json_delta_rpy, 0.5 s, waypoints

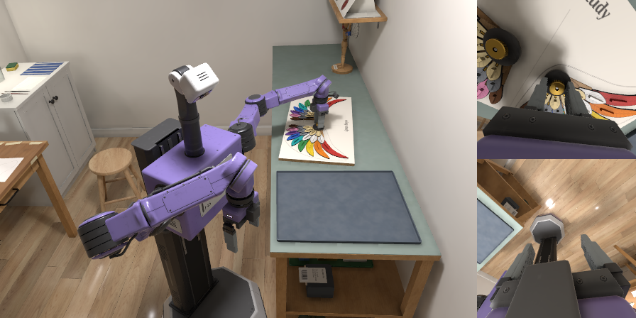R 376 -196 1151, 0 0 -100, 0 -100 0, 94. L 158 789 905, 0 0 -100, 74 -68 0, 36. Base. Camera 785 -734 1893, -49 64 -59, 82 56 -6

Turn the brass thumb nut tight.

{"right": {"position": {"x": 0.3, "y": 0.1, "z": 0.0}}, "left": {"position": {"x": 0.2, "y": 0.1, "z": 0.3}, "rotation": {"roll": 0.4, "pitch": 0.0, "yaw": 74.3}}}
